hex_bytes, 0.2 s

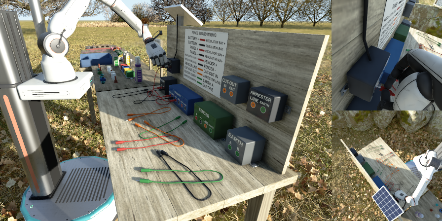R -7 309 1390, 30 94 16, 38 3 -92, 0, tips 26 53 155, 26 77 157, 9 64 89, -15 61 79, -32 59 72. Base. Camera 495, 0 42 91, 100 0 0

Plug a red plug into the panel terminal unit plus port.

8187FE7E680A7FC7E2FFF800800800800800800800800800800800800800800800800800800
